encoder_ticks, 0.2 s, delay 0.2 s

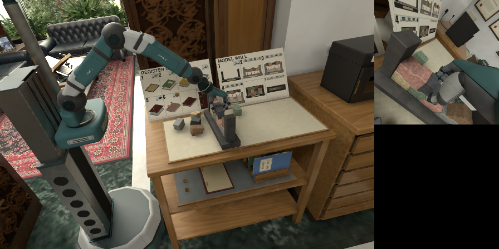R joints 4 42 90 11 -5, 716 -35 122, 0 -5 -100, 100 -1 0, 33, tips 15 19 125, 24 67 126, 6 67 126. Torso joints 650. Base. Camera 411 -934 733, 12 80 -59, 97 -22 -11
2095,2526,3072,2171,1995,33,15,19,125,24,67,126,6,67,126,650,0,0,2048

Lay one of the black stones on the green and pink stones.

2093,2489,3081,2198,2012,69,15,2,124,24,87,125,6,89,125,650,0,0,2048
